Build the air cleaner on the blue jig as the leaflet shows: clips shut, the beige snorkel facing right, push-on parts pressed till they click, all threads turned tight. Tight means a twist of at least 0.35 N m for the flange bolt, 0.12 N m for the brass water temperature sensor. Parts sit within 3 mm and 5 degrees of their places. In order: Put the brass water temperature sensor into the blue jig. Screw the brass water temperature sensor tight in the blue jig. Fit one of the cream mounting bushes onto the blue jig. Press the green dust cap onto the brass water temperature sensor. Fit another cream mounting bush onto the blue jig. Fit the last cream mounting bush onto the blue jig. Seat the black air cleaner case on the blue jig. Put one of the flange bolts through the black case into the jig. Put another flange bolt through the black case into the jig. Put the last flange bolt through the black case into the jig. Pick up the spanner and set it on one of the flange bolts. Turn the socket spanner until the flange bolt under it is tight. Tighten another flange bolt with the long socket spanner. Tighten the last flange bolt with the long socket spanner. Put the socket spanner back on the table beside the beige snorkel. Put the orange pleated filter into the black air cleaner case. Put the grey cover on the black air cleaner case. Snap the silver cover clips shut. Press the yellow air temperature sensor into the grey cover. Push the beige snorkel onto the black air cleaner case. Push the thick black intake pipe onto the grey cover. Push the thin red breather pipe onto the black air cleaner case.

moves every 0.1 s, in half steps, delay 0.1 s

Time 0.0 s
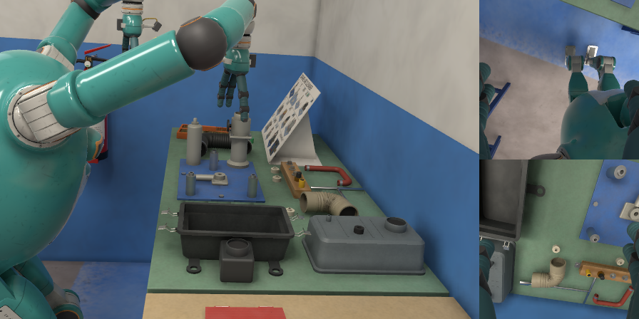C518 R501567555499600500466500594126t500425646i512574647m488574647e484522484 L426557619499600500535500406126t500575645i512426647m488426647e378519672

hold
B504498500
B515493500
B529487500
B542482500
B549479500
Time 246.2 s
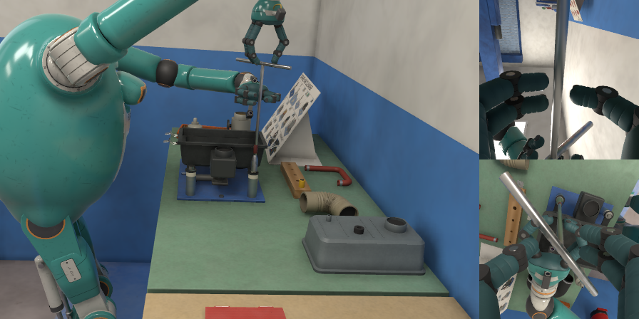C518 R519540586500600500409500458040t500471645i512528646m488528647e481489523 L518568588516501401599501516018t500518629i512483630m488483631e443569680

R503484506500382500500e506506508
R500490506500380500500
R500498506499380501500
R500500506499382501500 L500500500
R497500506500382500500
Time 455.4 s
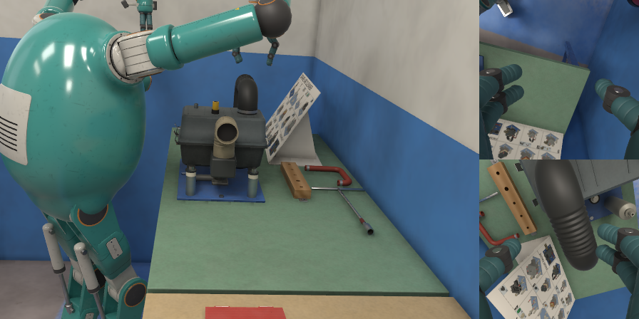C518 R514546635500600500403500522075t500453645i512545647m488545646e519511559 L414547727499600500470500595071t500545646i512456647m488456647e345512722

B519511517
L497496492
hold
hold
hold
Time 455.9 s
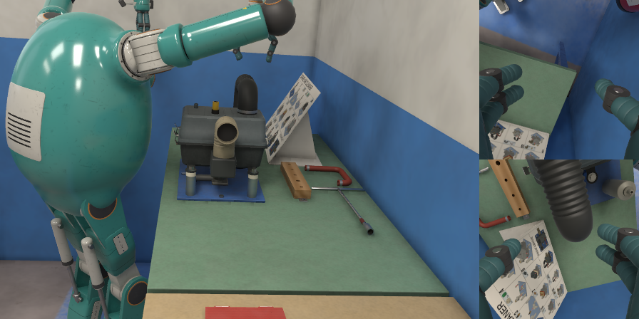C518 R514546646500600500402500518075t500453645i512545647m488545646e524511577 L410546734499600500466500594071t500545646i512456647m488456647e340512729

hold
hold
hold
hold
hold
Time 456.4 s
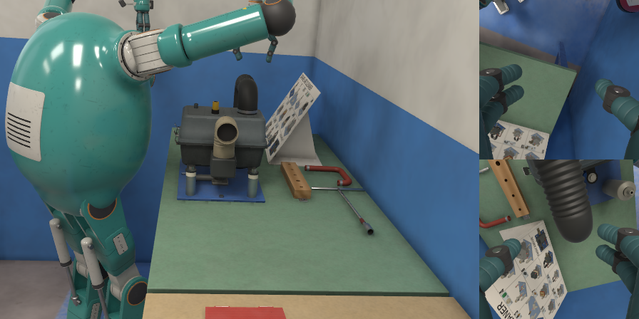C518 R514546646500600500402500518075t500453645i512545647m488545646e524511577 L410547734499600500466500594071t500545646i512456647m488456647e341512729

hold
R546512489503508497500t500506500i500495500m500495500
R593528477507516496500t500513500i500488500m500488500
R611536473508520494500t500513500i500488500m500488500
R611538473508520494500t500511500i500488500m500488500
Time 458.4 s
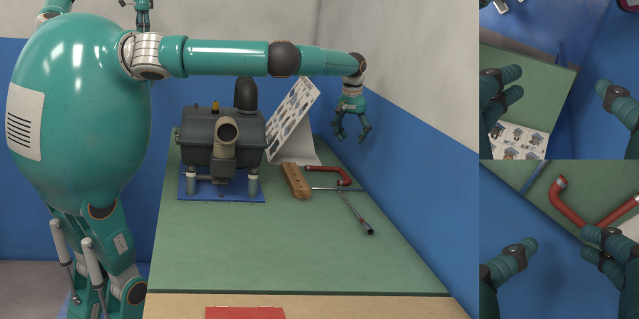C518 R594600628515597517422501563041t500470645i512528646m488529646e528536570 L410547734499600500466500594071t500545646i512456647m488456647e341512729

R514594497
R506556500
hold
hold
hold
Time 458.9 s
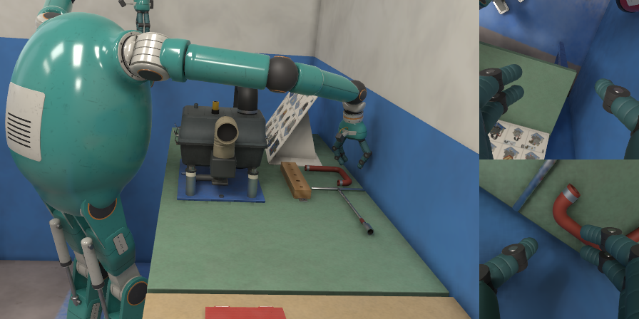C518 R597620627515597518423500564042t500470645i512528646m488529646e529547574 L410547734499600500466500594071t500545646i512456647m488456647e341512729

hold
hold
R500502500
R500504500
hold
hold
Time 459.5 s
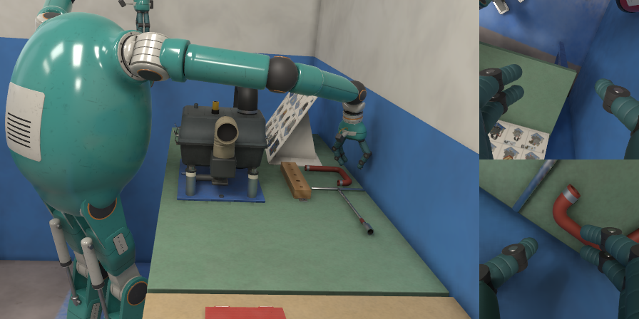C518 R597620627515597518423500564042t500470645i512528646m488529646e529547574 L410547734499600500466500594071t500545646i512456647m488456647e341512729

hold
R499524499
R499546499
R499556501
R500550500
R500544500
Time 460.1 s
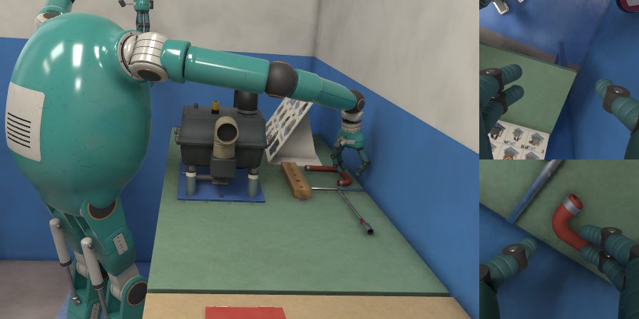C518 R596628627515597518423500564042t500470645i512528646m488529646e528551576 L410547734499600500466500594071t500545646i512456647m488456647e341512729

R500532500
R500516500
R500506500
hold
hold
Rt500504500i500496500m500496500
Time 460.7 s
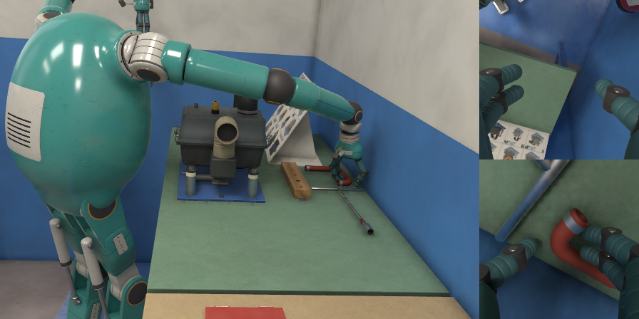C518 R596635627515597518423500564042t500470645i512528646m488529646e528555578 L410547734499600500466500594071t500545646i512456647m488456647e341512729

Rt500505500
Rt500505500i500495500m500496500
Rt500505500i500496500m500496500
Rt500505500i500496500m500496500
Rt500505500i500496500m500496500
Rt500505500i500496500m500496500
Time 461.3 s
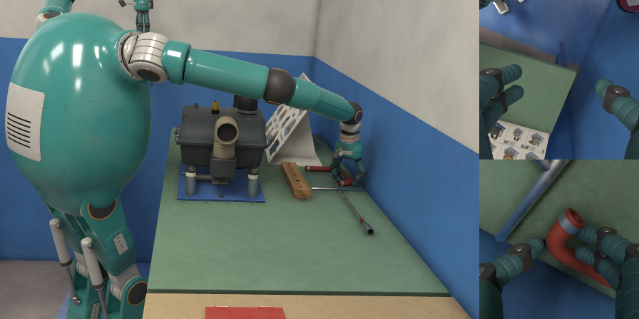C518 R596635627515597518423500564030t500476645i512524646m488524646e528555578 L410547734499600500466500594071t500545646i512456647m488456647e341512729

Rt500505500i500496500m500496500
Rt500499500i500499500m500496500
Rt500501500m500501500
Rt500516493i500488496m500490496
Rt500531484i500477491m500479491
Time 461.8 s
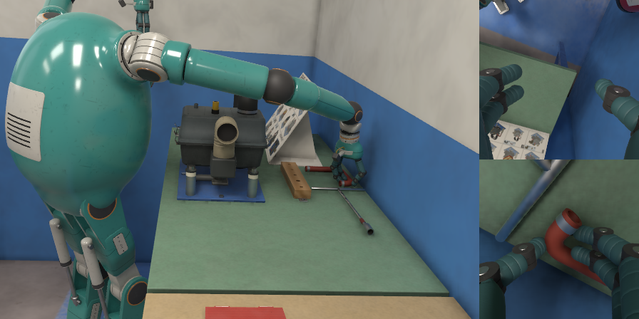C518 R596635627515597518423500564023t500480646i512521647m488520646e528555578 L410547734499600500466500594071t500545646i512456647m488456647e341512729

Rt500538475i500469485m500470485
Rt500536477m500469485
hold
Ri500471486
hold
R500494500m500468484
R500458500
R499416501
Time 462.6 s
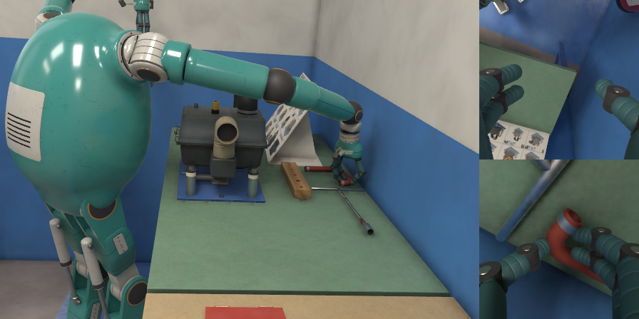C518 R596635627515597518423500564018t500484644i512519646m488519646e528555578 L410547734499600500466500594071t500545646i512456647m488456647e341512729

R494388500
R487382502
R486378503500500500500t500533479i500470485
R486378503t500530483i500473487m500470485
R486380503t500533480i500470485m500467483
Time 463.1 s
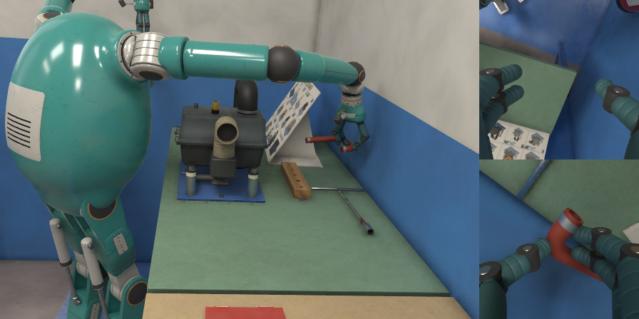C518 R594607627516597518423501564017t500485643i512519646m488520646e528540569 L410547734499600500466500594071t500545646i512456647m488456647e341512729

R486380503
R486380503t500529484i500474488m500471486
R486382503t500527486i500476489m500472487
R487378502t500530483i500473487m500470485
R486380503t500526487i500477490m500473488
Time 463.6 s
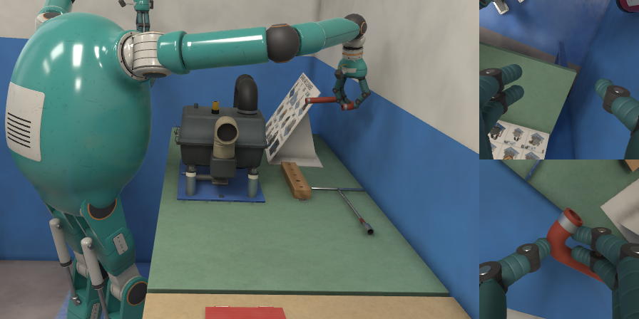C518 R590574628516597518423500564017t500485643i512519646m488520646e527527568 L410547734499600500466500594071t500545646i512456647m488456647e341512729

R485380505t500525487m500474488
R480384503t500523489i500479491m500475489e489450526
R454406511
R424434519
R402462523
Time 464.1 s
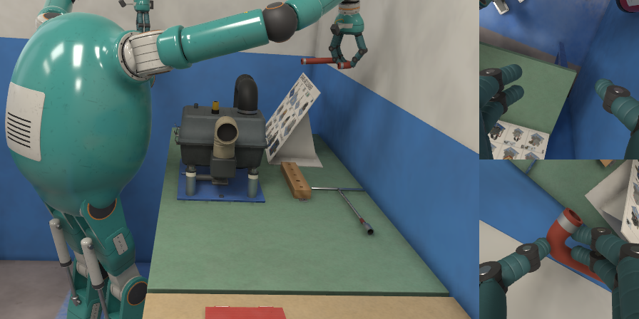C518 R582542631516597518423500564018t500484644i512519646m488519646e525515572 L410547734499600500466500594071t500545646i512456647m488456647e341512730

R388486523t500528486i500476489m500473487
R379498526t500531483i500473487m500470485
R381502528t500534480i500470486m500467483
R381502530i500470485
R381504530
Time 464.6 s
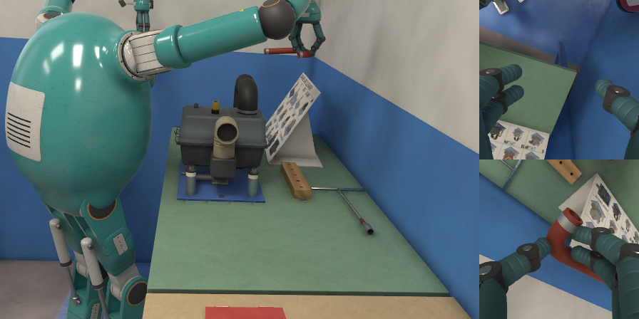C518 R551538638517597518424501564017t500485644i512519646m488519646e522512562 L410547734499600500466500594071t500545646i512456647m488456647e341512729

R379506529m500467482e496486504
R382512529
R386530527
R400546524
R437534515
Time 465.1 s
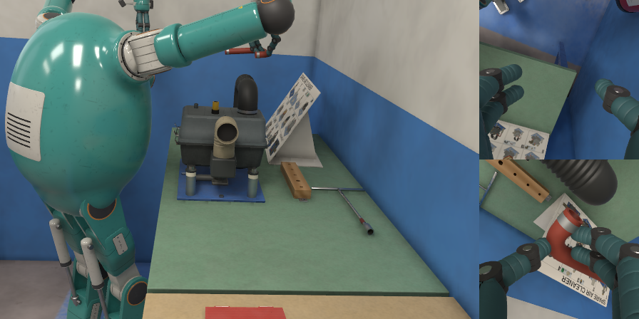C518 R519543645516597518424501564017t500485644i512519646m488519646e522510565 L410547734499600500466500594071t500545646i512456647m488456647e341512730

R479512505
hold
Rt500529485i500474488m500470485
Rt500523489i500478491m500474488 L500500500
Ri500479491m500475488
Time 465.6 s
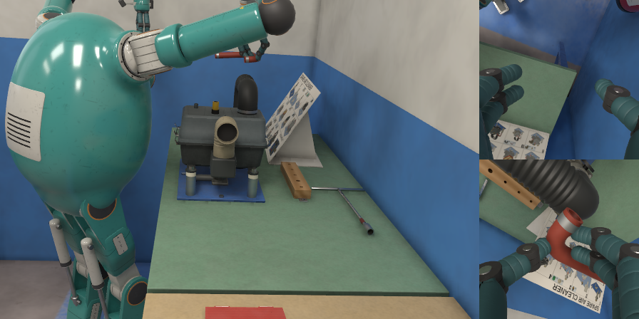C518 R514546646515597518423500564017t500485644i512519646m488519646e522510567 L410547734499600500466500594071t500545646i512456647m488456647e341512729

R500500503
hold
R501500501
hold
hold
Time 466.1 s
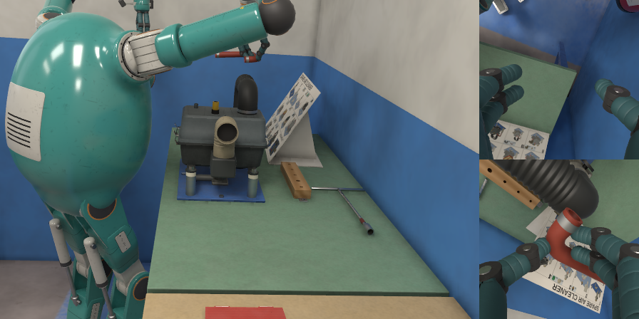C518 R514545647515597518423500564018t500484644i512519646m488519646e522510567 L410547734499600500466500594071t500545646i512456647m488456647e341512729

hold
B497500495
B488500482
B476500464
B465501448
B460501440
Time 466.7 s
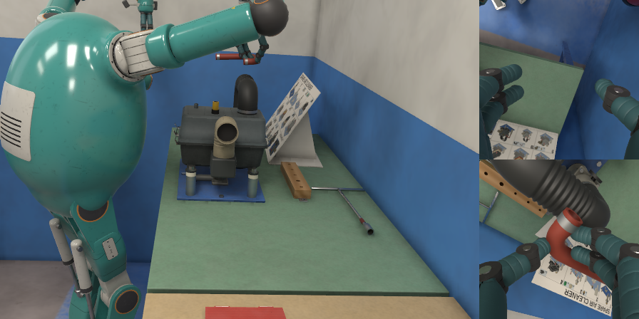C518 R514546638516597517427500568018t500484644i512519646m488519646e517510557 L414547731498600499471500596071t500545646i512456647m488456647e344512729

B460501441
B466501449
B475501462
B488501481
hold
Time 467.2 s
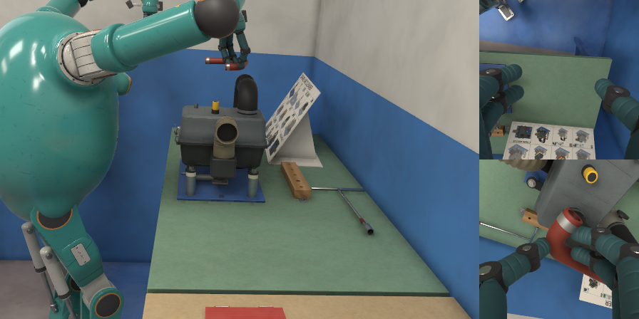C518 R501545598520597514442500582018t500484644i512519646m488519646e490510521 L423546710499600500491499600071t500545646i512456647m488456647e355512724

hold
hold
hold
hold
hold
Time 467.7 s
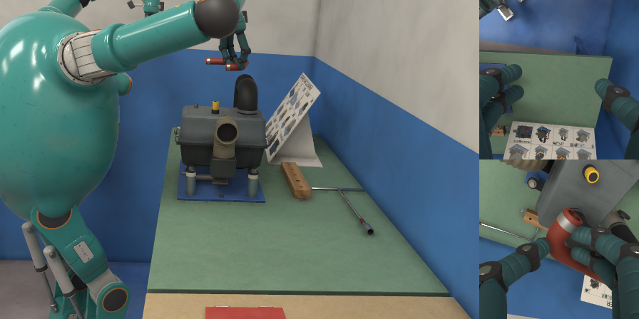C518 R502545599520597514442500582018t500484644i512519646m488519646e489510520 L423547710499600500491500600071t500545646i512456647m488456647e355512724

hold
Rt500523490m500474488
hold
hold
R528482482500496500500
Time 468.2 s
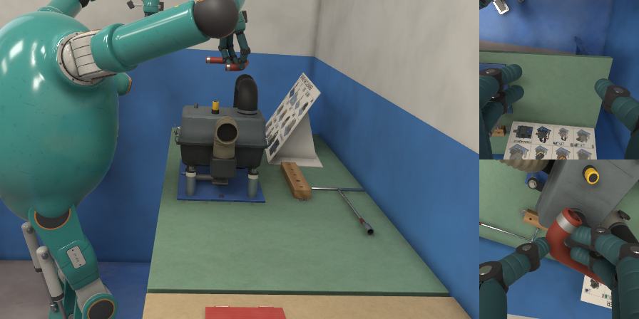C518 R501546599520597514442500582018t500484645i512518646m488519646e488510520 L423547710499600500491500600071t500545646i512456647m488456647e355512724

R567460458500492500500
R594460441500490500500
R604478433500490500500t500527486i500477490m500473486
R606492435500490500500t500531483i500475488m500470484
R608496435500490500500t500534480i500472486m500468482
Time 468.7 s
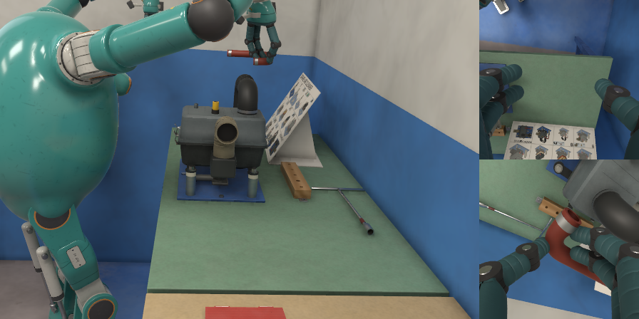C518 R522539586518597515436499577018t500483645i512518646m488518646e486511514 L423547710499600500491500600071t500545646i512456647m488456647e355512724

R608498435501488499500t500535479
R607502433500488497500
R606504435500490497500
R604510436499490499500
R585542451499490499500e516512524
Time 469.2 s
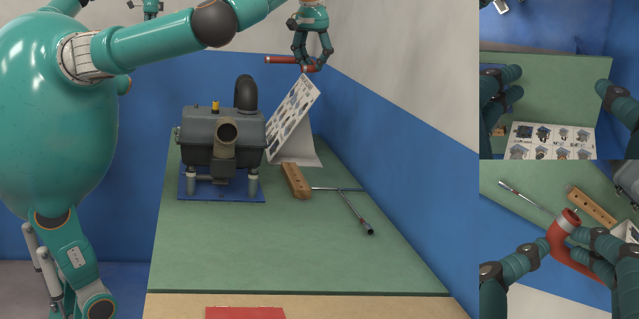C518 R551539567516597518429499570017t500484645i512518646m488518646e488514516 L423547710499600500491500600071t500545646i512456647m488456647e355512724

R556582470500494497500e507524496
R532610483500496497500e499534477
R518620487
R511622491
R511628494
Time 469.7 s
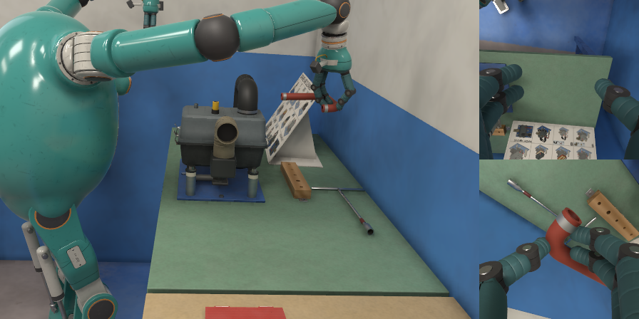C518 R563564560516597518425500566017t500484645i512518646m488518646e490521515 L423546710499600500491500600071t500545646i512456647m488456647e355512723

R513624495
R511622494501498499500
R510624493t500534480m500467481
R511626494500498500500
R513624493
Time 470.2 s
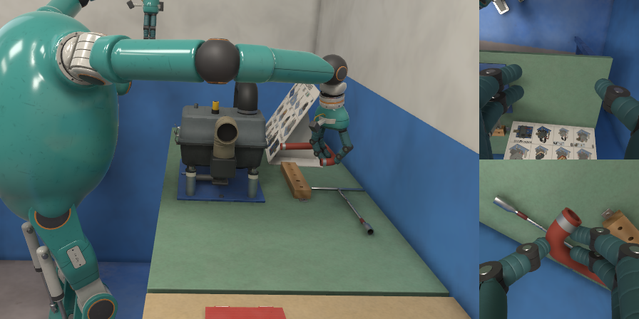C518 R566599558516597518425500566017t500484645i512518646m488518646e491533513 L423547710499600500491500600071t500545646i512456647m488456647e355512723

R511622494
R508618494
R507608496e509552525
R506572497e506534520
R501528499
